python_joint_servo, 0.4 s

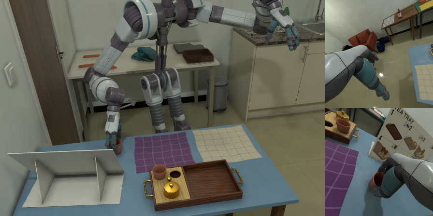R joints -25 26 31 125 13 -75 44, 325 -593 65, -1 0 -100, 64 -77 0, 51, tips 22 20 153, 30 92 155, 5 91 154. L joints 79 43 -46 112 54 -101 49, 688 190 507, 0 0 -100, -100 0 0, 119, tips 22 14 152, 30 -130 154, 6 -130 154. Torso joints 560. Base. Camera 1432 -1080 944, -70 51 -50, 60 80 -4
right.servo_j([-0.434, 0.462, 0.545, 2.190, 0.221, -1.303, 0.767])
right.gripper.move(0.051)
right.move_thumb(0.022, 0.020, 0.153)
right.move_index(0.030, 0.092, 0.155)
right.move_middle(0.005, 0.091, 0.154)
left.servo_j([1.380, 0.758, -0.806, 1.946, 0.941, -1.761, 0.852])
left.gripper.move(0.119)
left.move_thumb(0.022, 0.014, 0.152)
left.move_index(0.030, -0.130, 0.154)
left.move_middle(0.006, -0.130, 0.154)
torso.move(0.560)
base.move(0.000, 0.000, 0.000)

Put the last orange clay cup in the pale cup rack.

right.servo_j([-0.407, 0.510, 0.567, 2.235, 0.275, -1.382, 0.752])
right.gripper.move(0.037)
right.move_thumb(0.023, 0.032, 0.152)
right.move_index(0.030, 0.084, 0.154)
right.move_middle(0.006, 0.087, 0.154)
left.servo_j([1.379, 0.757, -0.807, 1.944, 0.941, -1.760, 0.851])
